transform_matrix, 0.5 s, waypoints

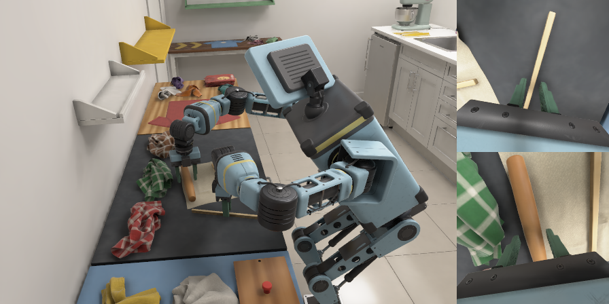R 628 -60 839, 1 -3 -100, -99 -17 0, 53. L 484 149 824, 0 0 -100, 26 97 0, 27. Base. Camera 517 1195 1600, -4 -88 -46, -100 7 -4
right matrix: 0.166 -0.986 0.008 0.628 -0.986 -0.167 -0.026 -0.060 0.027 -0.004 -1.000 0.839; gripper: 0.053
left matrix: -0.966 0.260 0.001 0.484 0.260 0.966 -0.003 0.149 -0.002 -0.003 -1.000 0.824; gripper: 0.027
base: 0.000 0.000 0.000

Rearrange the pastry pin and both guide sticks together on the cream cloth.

right matrix: 0.167 -0.986 0.008 0.628 -0.986 -0.167 -0.026 -0.060 0.027 -0.003 -1.000 0.828; gripper: 0.050
left matrix: -0.966 0.260 0.001 0.484 0.260 0.966 -0.002 0.149 -0.001 -0.002 -1.000 0.815; gripper: 0.026
